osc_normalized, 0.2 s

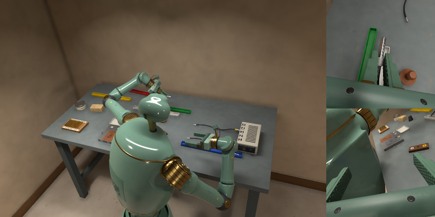R 341 -47 201, -51 85 -13, 85 46 -25, 110. L 486 471 171, 53 -52 -67, -80 -58 -18, 10. Base. Camera -281 -935 1196, 38 72 -58, 85 -52 -10

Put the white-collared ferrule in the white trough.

[0.000, 0.000, 0.000, 0.000, 0.000, 0.000, -1.00, 0.059, -0.079, -0.244, -0.061, 0.081, -0.004, 0.99, 0.000, 0.000, 0.000]
